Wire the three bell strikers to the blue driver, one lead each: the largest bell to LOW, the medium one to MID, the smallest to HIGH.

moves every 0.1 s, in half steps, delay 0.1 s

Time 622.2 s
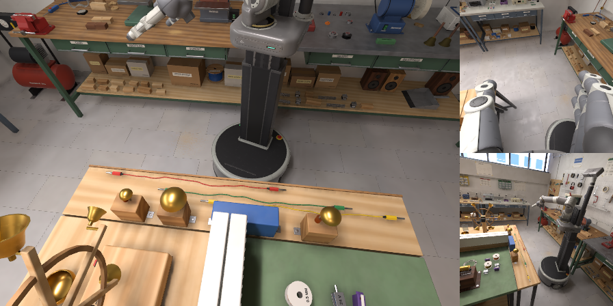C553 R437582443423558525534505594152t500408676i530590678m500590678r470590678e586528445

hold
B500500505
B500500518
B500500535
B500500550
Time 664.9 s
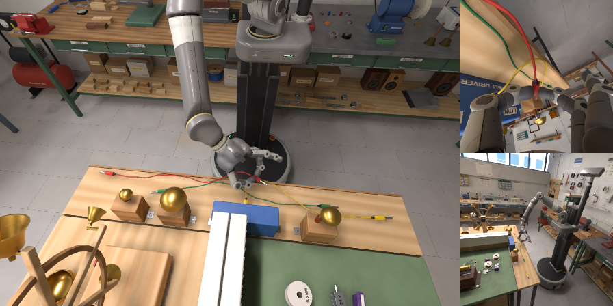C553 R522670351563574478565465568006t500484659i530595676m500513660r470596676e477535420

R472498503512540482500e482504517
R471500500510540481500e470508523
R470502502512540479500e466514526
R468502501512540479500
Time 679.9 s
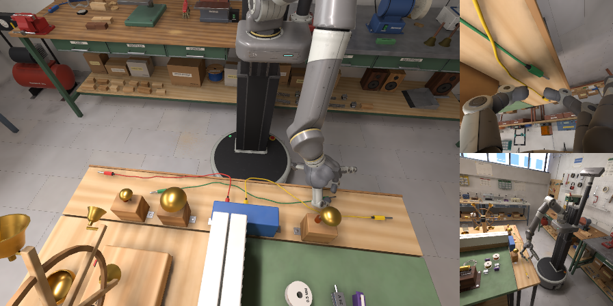C553 R586680338550583476556491583025t500474658i530624657m500523660r470625657e558534401

R482500505497454501500
R485502504499466502500
R486504503499480502500
R493504500500490500500
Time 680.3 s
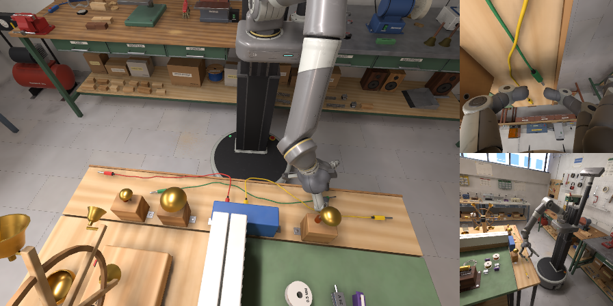C553 R583680339554584491527493596025t500474658i530624657m500523660r470625657e553538398

hold
R500500500
hold
R500500500500498500500
R501506503500490500500
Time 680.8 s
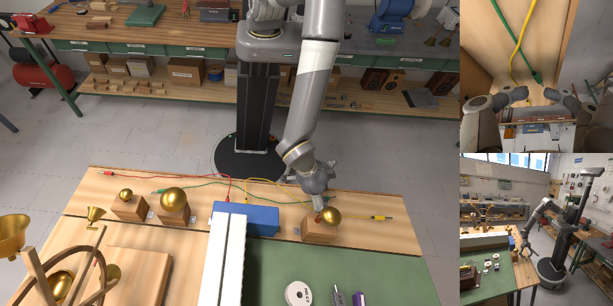C553 R582680340554584492525493597025t500474658i530624657m500523660r470625657e552539397

R502514504500480500500
R504522505500478500500
R504526505498480499500
R502524504498488499500
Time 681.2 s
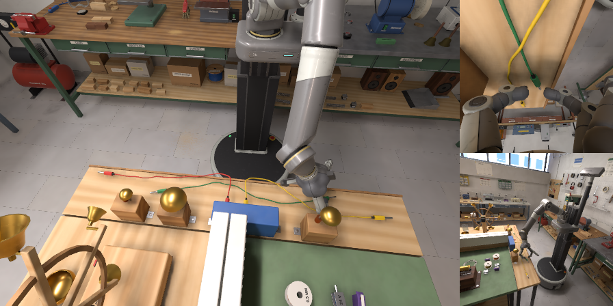C553 R583684341555584500511493599025t500474658i530624657m500523660r470625657e552545395

R500518500
R500510500
hold
hold
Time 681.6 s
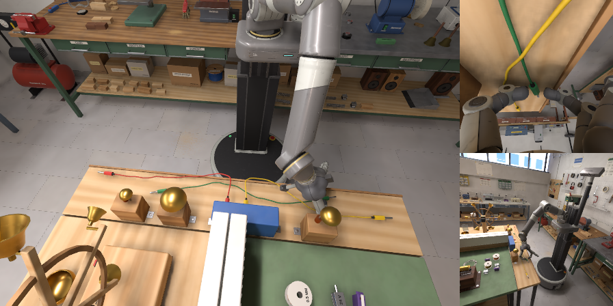C553 R583687341555583501507494600025t500474658i530624657m500523660r470625657e552547394

Rt500504500m500496500
Rt500505500m500495500
Rm500495500
R500500500t500504500m500495500
Rm500495500
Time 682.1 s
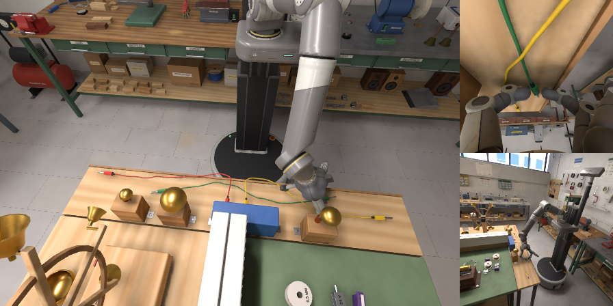C553 R583687341555583501508494600017t500478658i530624657m500519660r470625657e552547394

Rt500503500m500495500
Rt500504500m500495500
Rt500504500m500495500
Rt500499500m500499500
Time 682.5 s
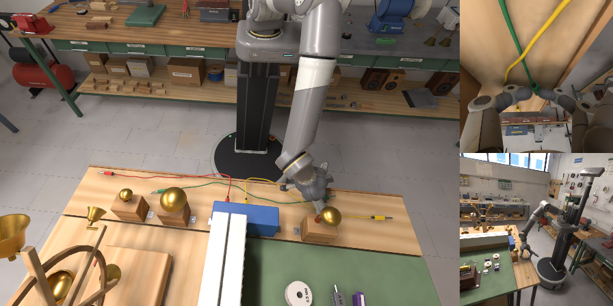C553 R583688341555583501508494600009t500481658i530624657m500513660r470625657e552547394

Rt500503497i500497503m500493495r500498502
Rt500508495i500494505m500486491r500495505
Rt500511493i500493506m500482489r500491508
Ri500492506m500483490r500492507
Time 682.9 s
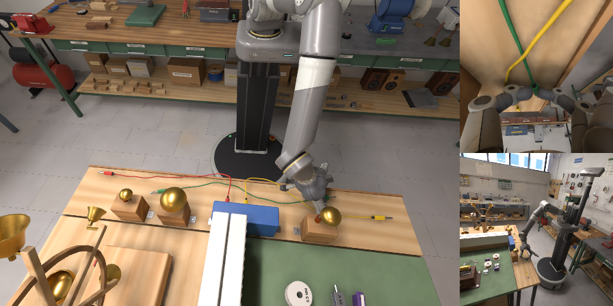C553 R583687341555583501508494600007t500482658i530622659m500512659r470623659e552547394

Rt500513493i500492506m500482490r500492506
Ri500492506r500492506
Ri500492505
R500502500i500492505r500498501
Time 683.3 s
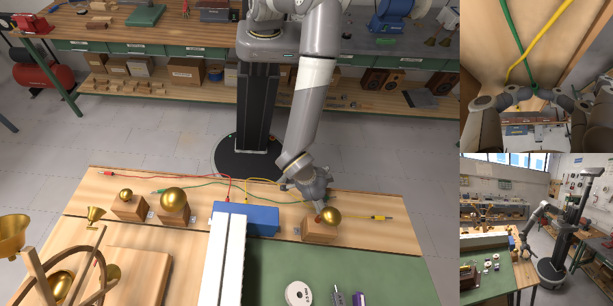C553 R583687341555583501508494600006t500482658i530611668m500512659r470609669e552547394

Ri500492505
Ri500492505
Ri500492504r500497502
Rr500495503
